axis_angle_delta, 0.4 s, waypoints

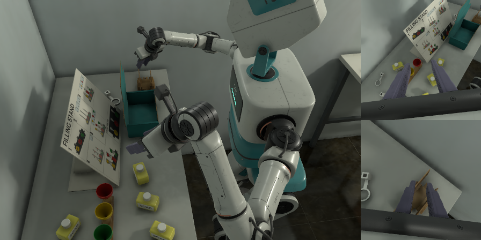R 504 -491 123, 34 -42 -84, -79 -62 -1, 28. L 446 272 420, 52 -43 -74, -66 -75 -2, 52. Base. Camera 363 805 1041, -3 -70 -71, -100 4 0

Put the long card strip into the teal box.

right position: 1.7 -0.7 -0.4; rotation: 0.32 0.17 -0.93 25.6
left position: 0.0 0.0 0.0
base: 0.0 0.0 0.0
